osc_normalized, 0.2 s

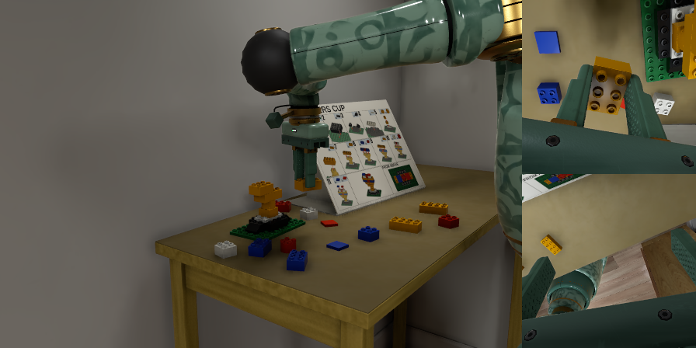R 543 -361 1188, 0 0 -100, 0 -100 0, 110. L 476 236 926, 0 0 -100, 99 -14 0, 30. Base. Camera -269 876 1134, 80 -57 -19, -58 -81 -2

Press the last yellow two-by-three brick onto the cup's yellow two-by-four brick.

[0.000, 0.000, 0.000, 0.000, 0.000, 0.000, -1.00, 0.220, 0.021, 0.095, -0.009, 0.003, 0.222, 0.63, 0.000, 0.000, 0.000]
